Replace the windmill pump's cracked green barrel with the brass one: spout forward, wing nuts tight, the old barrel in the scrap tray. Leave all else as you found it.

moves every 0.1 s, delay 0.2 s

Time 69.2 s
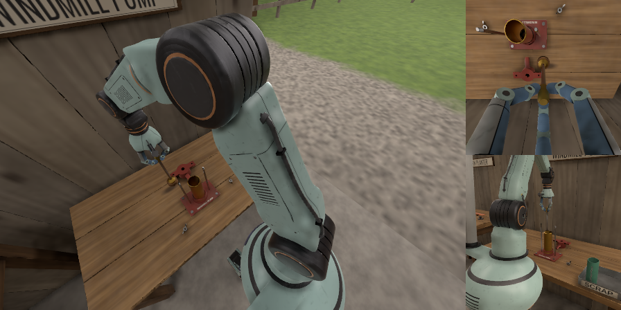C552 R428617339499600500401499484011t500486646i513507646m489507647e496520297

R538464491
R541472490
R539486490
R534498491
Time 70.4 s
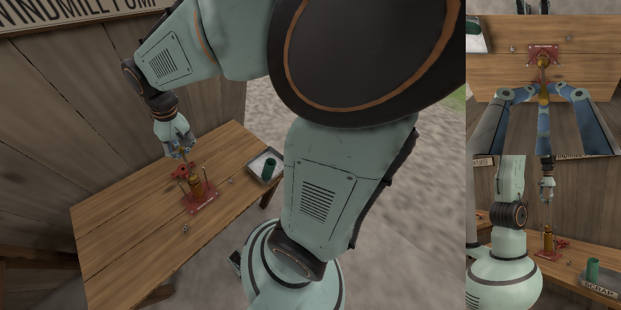C552 R456600332500600500401500484011t500486646i513507646m489507647e521507283

R500504501
R500504500
R500504499
R500503500
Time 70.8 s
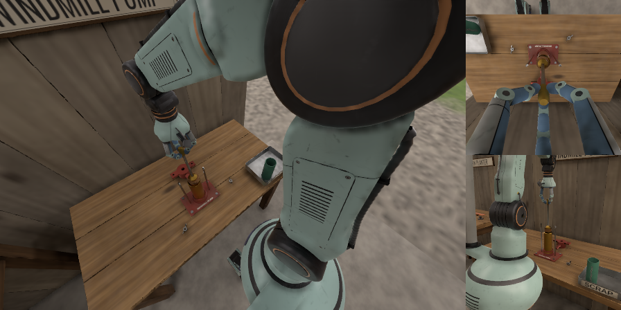C552 R456601332500600500401500484011t500486646i513507646m489507647e520507283

R500503500
R500503500
R500504500
R500504500
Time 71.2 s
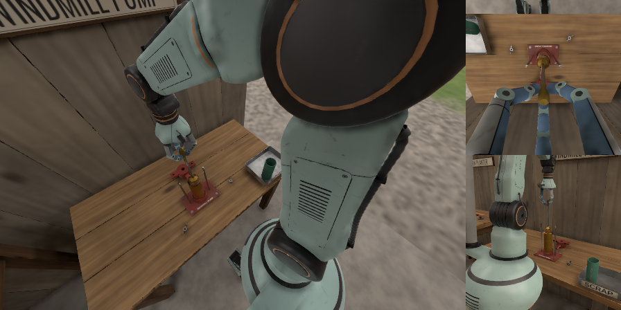C552 R456603332500600500401500484011t500486646i513507646m489507647e520507284

R500502500
R500500500
hold
hold
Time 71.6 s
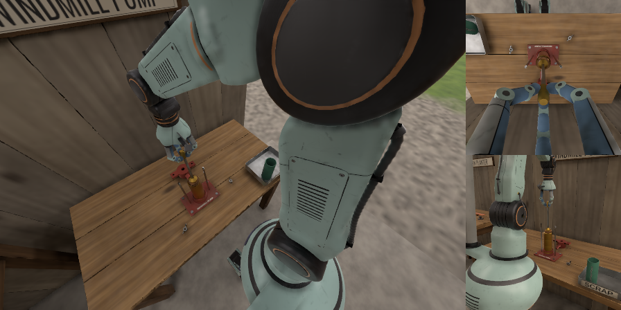C552 R456605332500600500401500484011t500486646i513507646m489507647e519508284

R500506500
R500515500
R500523500
R500529500
R500533499
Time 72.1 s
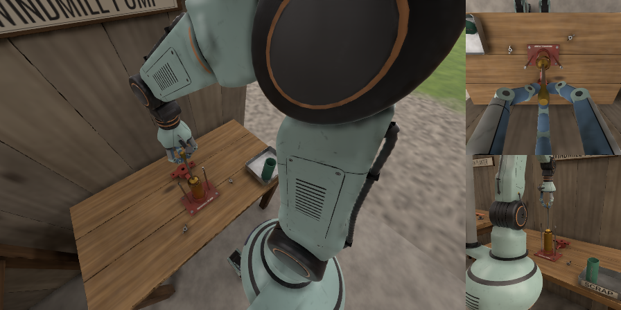C552 R456608332500600500401500484011t500486646i513507646m489507647e518508285

R500534499
R501530500
R501525500
R500516500
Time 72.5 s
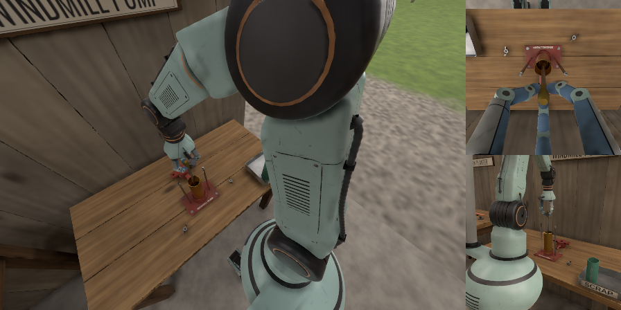C552 R456622332500600500401500484011t500486646i513507646m489507647e513510289

R500510499
R500505499
R500503500
hold
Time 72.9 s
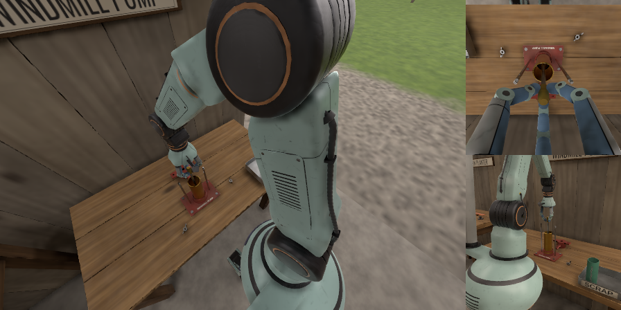C552 R456631332500600500401500484011t500486646i513507646m489507647e509512292

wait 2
Rt500510495i487492493m514491492
R500500500500499500500t500499500i499500500m501500500
Rt500498500i502501500m498501500
R500498500500500500500t500497500i503502500m497502500
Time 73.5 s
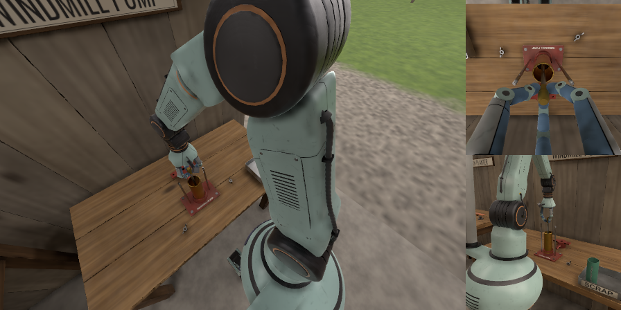C552 R456632332500600500401500484012t500485646i513507646m489507647e508513293

R500488500t500490500i509505500m489507499
R500477500t500475500i520512500m478513499
R500471500t500468500i528516500m471516499
R498473503t500473500i525515500m474515500
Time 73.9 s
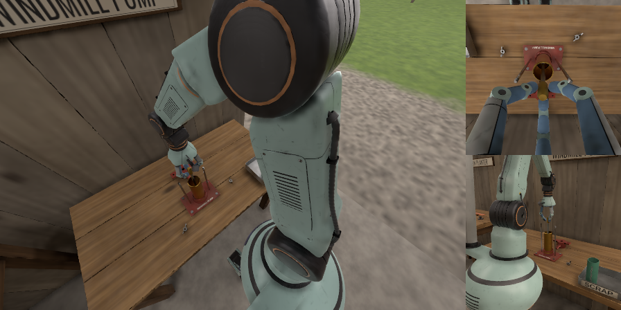C552 R456628332500600500401500483026t500478646i518510646m483510647e510512292

R491484511
R485498520
R478513529
R475524533m499500500
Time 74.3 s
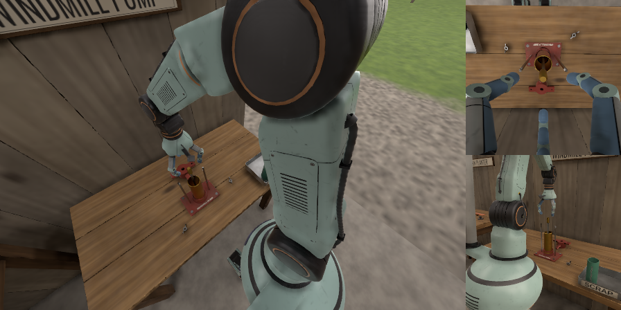C552 R453619336500600500401500483089t500447647i545526647m455526647e512510290

R475532533
R476536531501501500500
R478541530
R479544528
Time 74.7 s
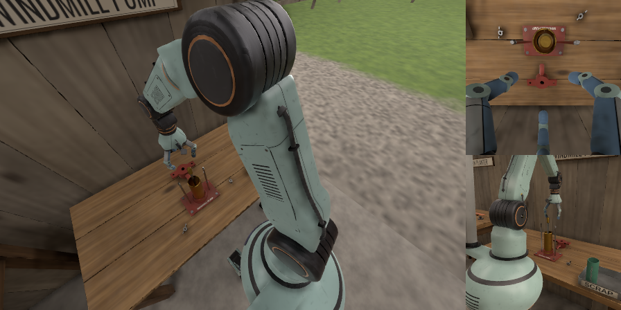C552 R443630349500600499401500483091t500446647i546527647m453527647e501519301

R481545525
R483546522
R485548519
R487549517
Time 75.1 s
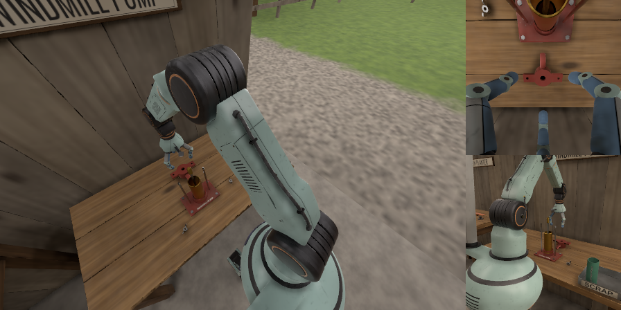C552 R435648361501600499401501484091t500446647i546527647m453527647e488533313

R490550514
R493548510
R496538505
R498527502
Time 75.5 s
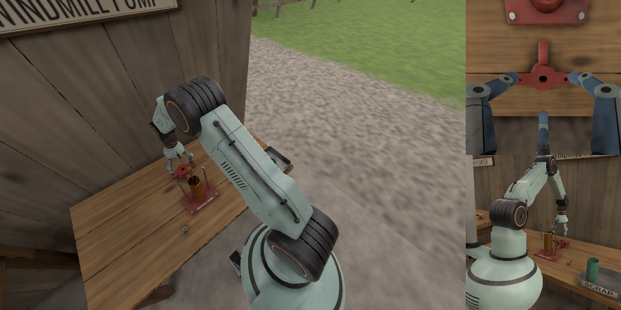C552 R429670367501600500401501484091t500446647i546527647m453527647e479549322

R499514501
R500504500
hold
hold
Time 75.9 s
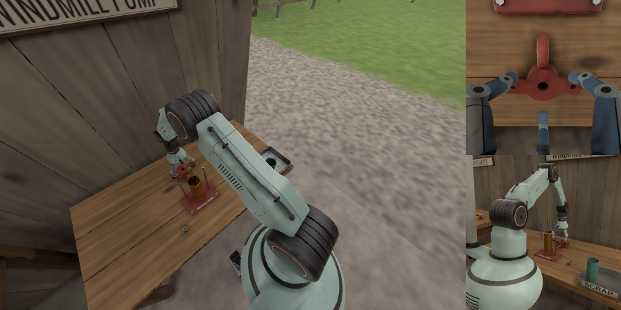C552 R428679368500600500401500484091t500446647i546527647m453527647e476558325

R500511500t500506500i495497500m505497500
R500522501t500512500i490494500m510494500
R500526501t500512500i490494500m510494500
R499522500t500512500i490494500m510494500
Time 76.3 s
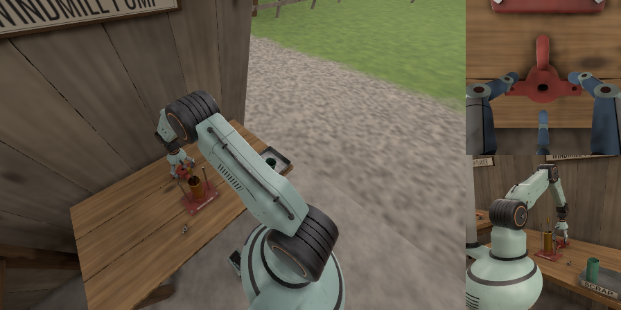C552 R428683368500600500401500484086t500449647i544526647m455526647e475559326

R500513500t500499500i490494500m511494500
Ri490494500m504498500
Rt500506499i495497499m506497499
Rt500519496i481490494m519489494
